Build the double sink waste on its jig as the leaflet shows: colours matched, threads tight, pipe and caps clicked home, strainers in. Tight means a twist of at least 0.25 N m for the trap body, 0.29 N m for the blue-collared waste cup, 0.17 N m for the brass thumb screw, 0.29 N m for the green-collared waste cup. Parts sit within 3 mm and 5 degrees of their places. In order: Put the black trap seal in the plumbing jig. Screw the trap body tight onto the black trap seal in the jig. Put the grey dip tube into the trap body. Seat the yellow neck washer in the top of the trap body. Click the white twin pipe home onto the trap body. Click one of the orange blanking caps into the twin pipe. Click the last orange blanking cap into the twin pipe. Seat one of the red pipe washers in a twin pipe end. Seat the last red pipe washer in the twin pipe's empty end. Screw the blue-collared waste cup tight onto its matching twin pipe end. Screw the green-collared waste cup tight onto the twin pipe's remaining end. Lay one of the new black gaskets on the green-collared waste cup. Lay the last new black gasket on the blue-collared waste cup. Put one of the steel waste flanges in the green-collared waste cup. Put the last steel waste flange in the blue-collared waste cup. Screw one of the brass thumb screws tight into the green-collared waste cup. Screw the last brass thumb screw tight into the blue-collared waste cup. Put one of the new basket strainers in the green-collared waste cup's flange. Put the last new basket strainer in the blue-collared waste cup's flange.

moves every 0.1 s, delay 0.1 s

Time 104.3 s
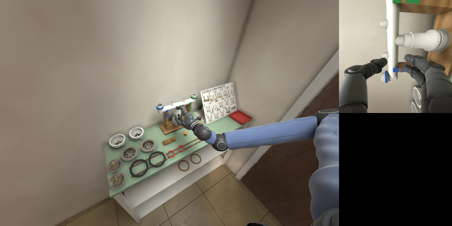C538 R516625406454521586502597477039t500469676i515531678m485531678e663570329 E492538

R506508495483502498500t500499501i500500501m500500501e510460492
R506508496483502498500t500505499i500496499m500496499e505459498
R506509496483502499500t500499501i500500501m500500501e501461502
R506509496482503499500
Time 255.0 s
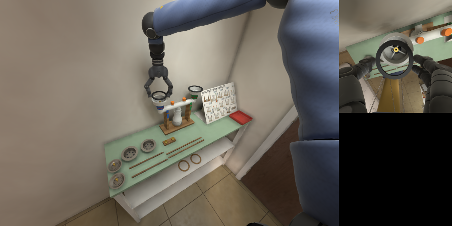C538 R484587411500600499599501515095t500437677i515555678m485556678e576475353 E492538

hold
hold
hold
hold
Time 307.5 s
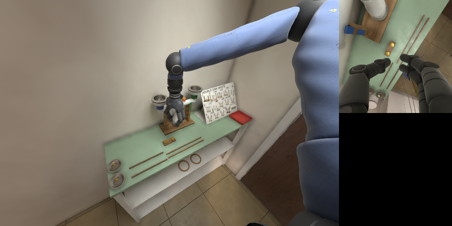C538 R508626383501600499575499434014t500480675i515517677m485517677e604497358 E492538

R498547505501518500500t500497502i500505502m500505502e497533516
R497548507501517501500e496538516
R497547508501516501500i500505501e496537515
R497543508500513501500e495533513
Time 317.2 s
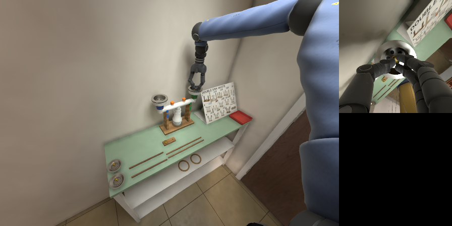C538 R550595450500600500581500442000t500489676i515510677m485510678e604491355 E492538

R499498499500550501500
R499498499500551500500
R499498499500551500500e501513506
R499498499500550500500
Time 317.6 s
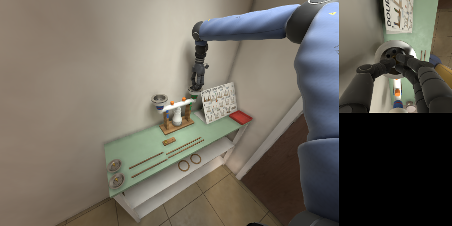C538 R550595450500600500519500402000t500489676i515510677m485510678e607497357 E492538

R499498499500549500500
R500499499500548500500e500511505
R500499499500548501500e499505503
R500498498500549500500
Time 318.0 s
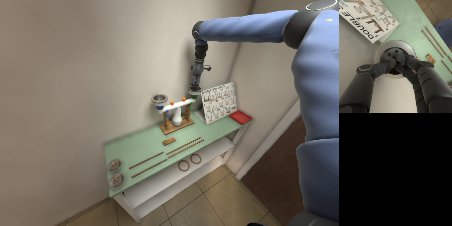C538 R550595450500600500450500414000t500489676i515510677m485510678e608500358 E492538

R500498498500549500500e498504503
R499498498500548500500e497501502
R499498498500548500500e497502502
R499498498500548500500e496503503
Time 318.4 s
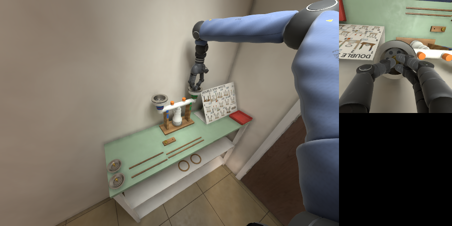C538 R550595450500600500405500469000t500489676i515510677m485510678e608500358 E492538

R499498498500548500500e496503503
R499499498500548500500e497503503
R499499498500548500500e497503503
R499498498500548500500e497503503
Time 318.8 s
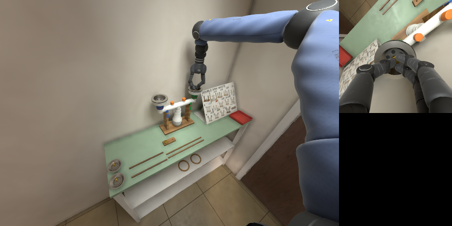C538 R550595450500600500408500540000t500489676i515510677m485510678e608500358 E492538

R499498498500548501500e497503503
R499498498500548501500e499504502
R499498498500548500500e497504503
R499499498500548500500e496503503
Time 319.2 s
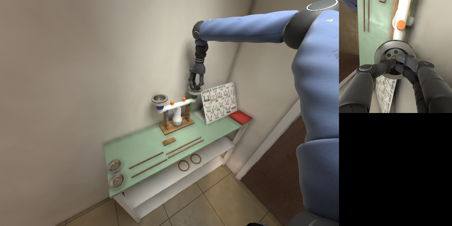C538 R550595450500600500458500591000t500489676i515510678m485510678e608500358 E492538

R499499498500547500500e497503503
R499498498500545501500e498504503
R499499498500529501500
R499498498500511500500
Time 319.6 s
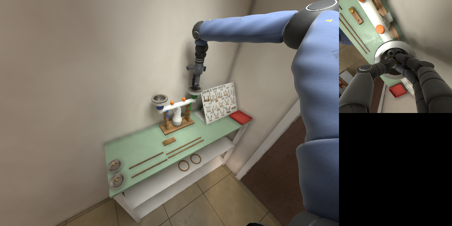C538 R550595450500600500516500599000t500489676i515510678m485510678e608500357 E492538

hold
hold
Rt500510496i500492497m500490496e496499501
R499498498501499499500t500503498i500497499m500496498
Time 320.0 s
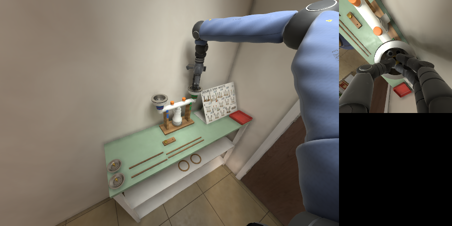C538 R550595450500600500518500598000t500489676i515510678m485510678e608499357 E492538

Rt500496500i500504500m500504499e495497501
R499497498500496500500t500492501i500507501m500507500
R499496498500482500500t500491501i500508501m500508500
R499497498500467500500t500495501i500504501m500505501
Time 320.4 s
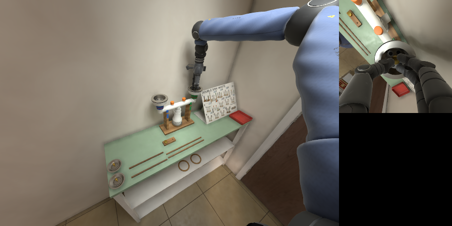C538 R550594450501600501506499600010t500483677i515516678m485515678e607497357 E492538

R499498499500457500500m500502500e494493499
R499498499500453500500
R499498498500451500500
R499498498501451499500e493491498
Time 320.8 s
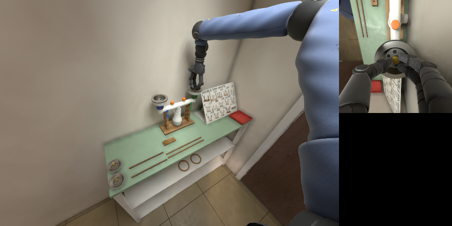C538 R550594450500600500442500581013t500481677i515517679m485517678e606493355 E492538

R499498499501451500500
R499498499500451500500e491490498
R500498499500451500500
R499498498501450499500
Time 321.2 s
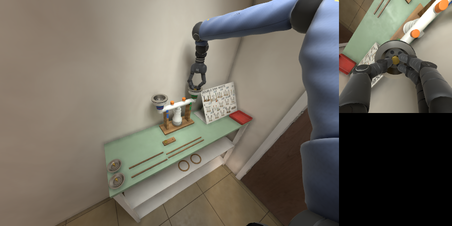C538 R550594450499600500402499521013t500481677i515517679m485517678e603487353 E492538

R499499498501449499500e489488498
R499498499500448500500
R499497499500448500500
R499498499501449500500e485488497
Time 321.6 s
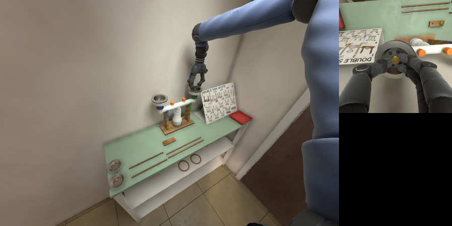C538 R550595450499600500416499446013t500481677i515517679m485517678e599481351 E492538

R499498498501449500500
R499498498500450500500
R499498498500451500500e490496501
R499499499501453499500e496502503
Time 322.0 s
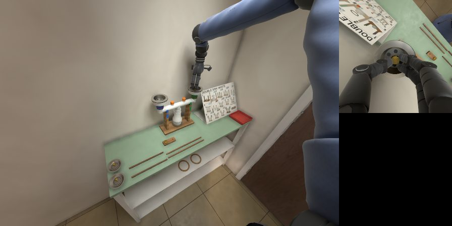C538 R550594450499600499476499403013t500481677i515517679m485517678e593475349 E492538

R499499499501453500500e498504504
R499498499500453500500e497505504
R499498498500453500500e497505504
R498498498501453500500e497504504
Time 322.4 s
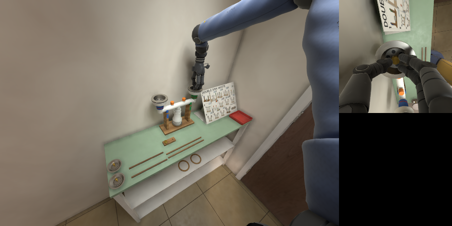C538 R550594450499600499545499411013t500481677i515517679m485517678e593475349 E492538

R498498499501453499500e497504504
R499498499500453499500e497506505
R499499498500453500500e497504504
R499499498500453500500e498503503
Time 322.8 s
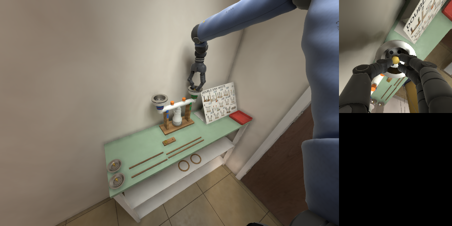C538 R550594450500600499592499461013t500481677i515517679m485517678e593475349 E492538

R499499498500453500500e498504504
R499500499500453500500e498505504
R499501499501452500500e498505504
R499500499501463499500e498505503
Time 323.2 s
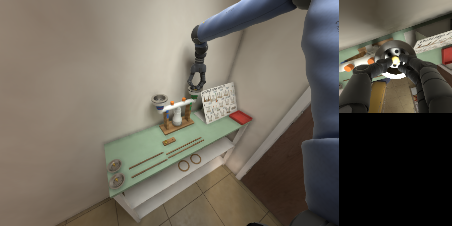C538 R550595450500600499595500531013t500481677i515517679m485517678e593475349 E492538

R499499498500482499500
hold
hold
R499498499
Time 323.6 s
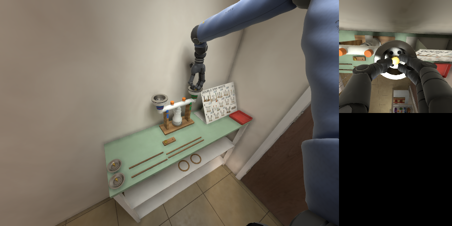C538 R550595450501600499589499546013t500481677i515517679m485517678e592475349 E492538

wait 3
R499497498
hold
R499498499
hold
Rt500505500i500495500m500496500
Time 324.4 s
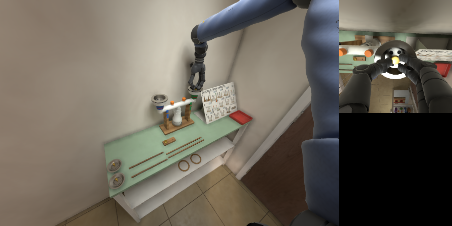C538 R550595450501600499589499546013t500481677i515517679m485517678e592475350 E492538

Rt500506500i500494500m500495500e503508505
Rt500506500i500494500m500495500
R500499498500501500500t500506500i500493500m500495500
Rt500506500m500495500
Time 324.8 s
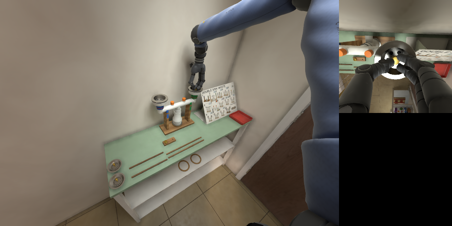C538 R550595450501600500589499546003t500487677i515511679m485513678e593476350 E492538

R499499498500501500500m500495500
R499499498500504500500t500503498i500496498m500498499
R499500499500517500500t500508496i500492496m500495497
R499500499500533500500t500512493i500489494m500491495
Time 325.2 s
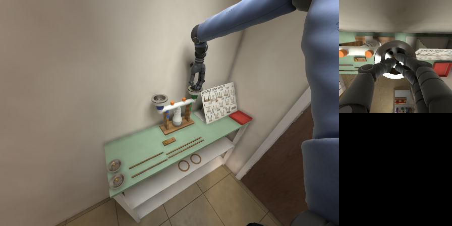C538 R550595450501600500592499540000t500490677i515510679m485510679e594478350 E492538

R499499498500544500500t500511494i500490495m500492496
R500499498500549500500t500512494i500489495m500491496
R499499499500551500500
R499499499500552500500
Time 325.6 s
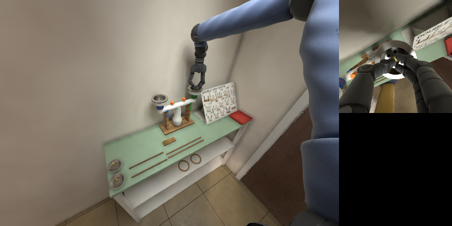C538 R550595450500600499597499476000t500489677i515509679m485510678e599484353 E492538

R499499499500551500500
R499499499500550501500
R499499499500550501500e506516506
R499499499500549500500
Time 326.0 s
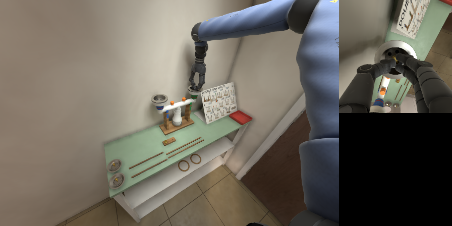C538 R550595450499600499553500415000t500489677i515509679m485510678e604491355 E492538

R499499498500549500500
R499499499500549500500
R499499499500549500500
R499499499500549501500e503513506
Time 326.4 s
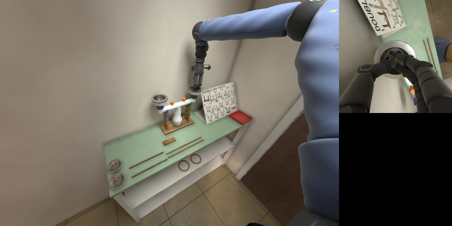C538 R550595450500600500482499402000t500489677i515509679m485510678e607496357 E492538

R499499499500550501500
R499499499500549500500
R499499499500548500500e501511504
R499499499500547500500e499506503
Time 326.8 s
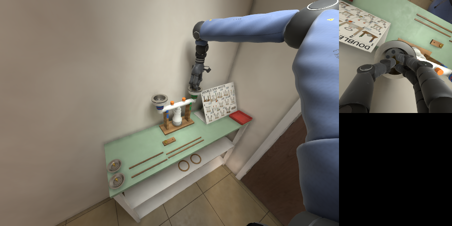C538 R550595450499600500420499440000t500489677i515509679m485510678e609501358 E492538

R499499499500547500500e499504502
R499499499500547500500e499504502
R499499499500547500500e499503501
R499499499500547500500e498502501
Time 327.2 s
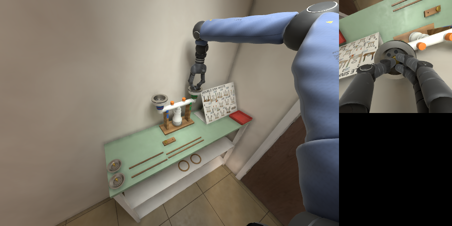C538 R550595450500600500400499506000t500489677i515509679m485510678e609501358 E492538

R499499498500547500500e498503502
R499499499500547500500e498503502
R500499499500548500500e497502502
R500499498500548500500e497502502
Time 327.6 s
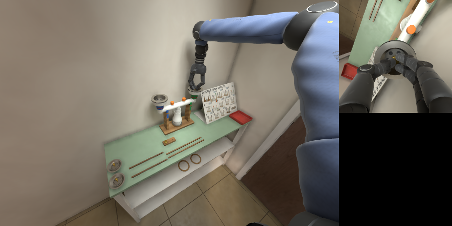C538 R550595450500600500428500570000t500489677i515509679m485510678e608501358 E492538

R499499498500547500500e497502502
R499499499500547500500e497502502
R499499498500548500500e496502502
R499499498500539500500
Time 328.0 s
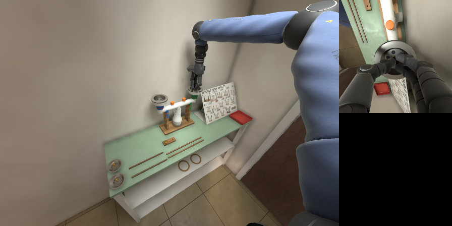C538 R550595450500600500492500600000t500489677i515509679m485510678e608500358 E492538

R499499498500520500500e497502502
hold
hold
Rt500511495
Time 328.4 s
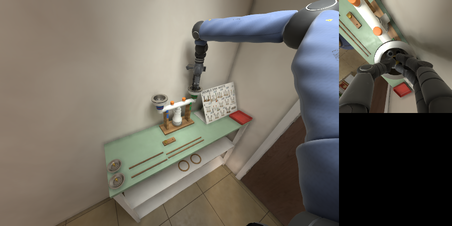C538 R550595450500600500518500598000t500489677i515509679m485510678e608500358 E492538

Rt500510495i500491496m500493497
Rt500503497i500497497m500498498
R499499498500499500500t500495500i500504499m500504500e495497501
R499497498t500492500i500507499m500506500e493492499
R499496498500491500500t500491501i500508500m500507501e495497501
R499496498500476500500t500495501i500505501
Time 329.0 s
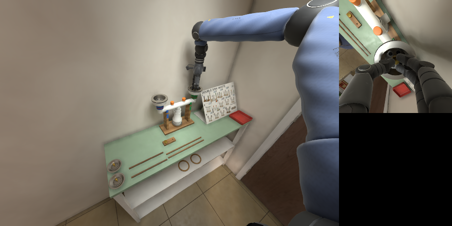C538 R550595450500600500516500599007t500484676i515514678m485514678e607497357 E492538

R500497499501462500500m500502500
R499498499501455499500
R499498499500452499500e492492499
R498499498500451500500
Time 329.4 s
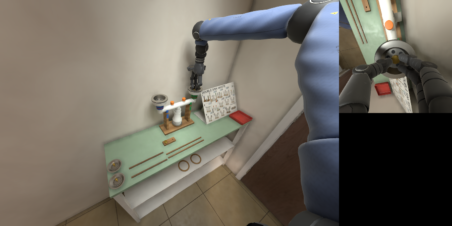C538 R550595450500600501460499591014t500481677i515517678m485517678e606494356 E492538

R499499498500451500500e493491498
R500498498500451500500
R499497499501451500500
R499498499501450500500e490489498
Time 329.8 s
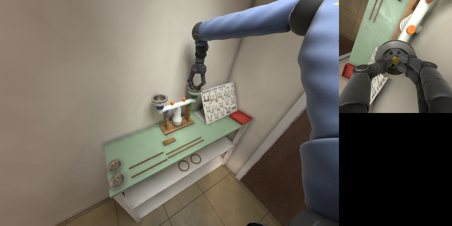C538 R550595450499600500408499540014t500481677i515517678m485517678e604489354 E492538

R499499499500449499500
R498498498500449499500
R499498498501449500500e489489498
R500498498501449500500
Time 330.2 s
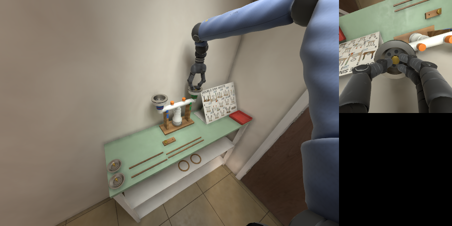C538 R550595450499600500406499465014t500481677i515517678m485517678e599482351 E492538

R499497499500449500500
R499498499500449500500e483488498
R499499499501450500500e486490498
R499498498501452500500e493498501
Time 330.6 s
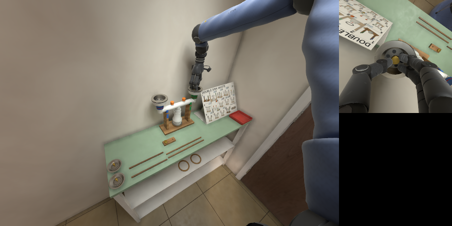C538 R550595450499600499457499410014t500481677i515517678m485517678e594476349 E492538

R500498498501453500500e497504504
R499498499501453500500e497505505
R499499499500453499500e496505505
R498498498500453499500e496505505
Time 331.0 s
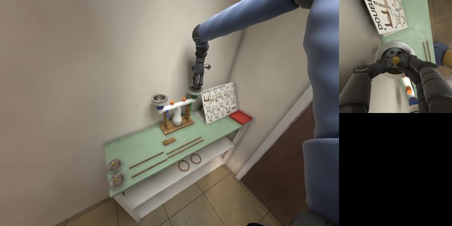C538 R550594450499600499527499404014t500481677i515517678m485517678e593475349 E492538

R498498498500453500500e497504504
R499499498500453500500e497504504
R499498499501453500500e497504504
R499499499501453500500e498505504
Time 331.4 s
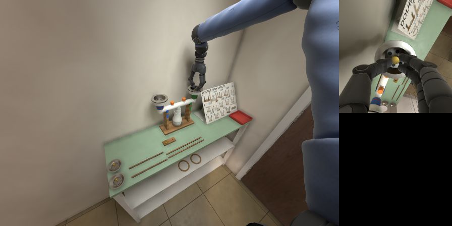C538 R550595450500600499583499444014t500481677i515517678m485517678e593476349 E492538

R499499499500453500500e497505504
R499499498500453499500e497505504
R498500498500453499500e498505504
R499501498500455500500e499505504
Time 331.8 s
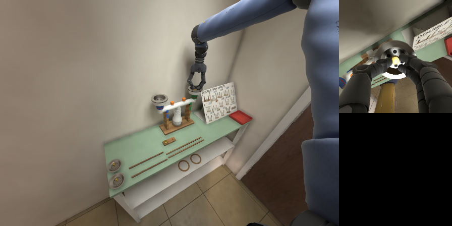C538 R550595450501600499599499512014t500481677i515517678m485517678e592476350 E492538

R499500499500470500500
hold
hold
R499498498500500500500
